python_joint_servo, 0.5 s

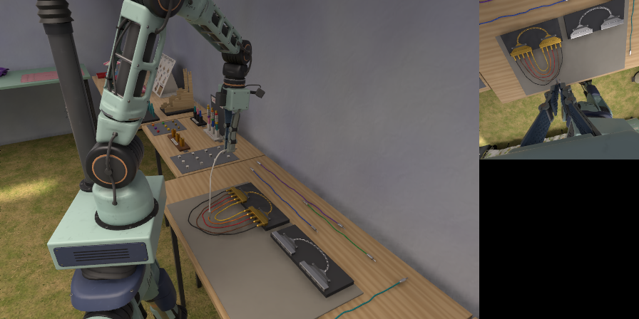R joints 2 17 52 114 -13 64 34, 296 257 336, -10 -9 -99, 39 -92 4, 8. Torso joints 446. Base. Camera 254 -689 791, 7 88 -47, 100 -8 -1
arm.servo_j([0.026, 0.289, 0.909, 1.994, -0.230, 1.115, 0.601])
arm.gripper.move(0.008)
torso.move(0.446)
base.move(0.000, 0.000, 0.000)

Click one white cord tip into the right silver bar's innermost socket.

arm.servo_j([0.246, 0.313, 0.805, 2.044, -0.269, 0.974, 0.313])
arm.gripper.move(0.000)
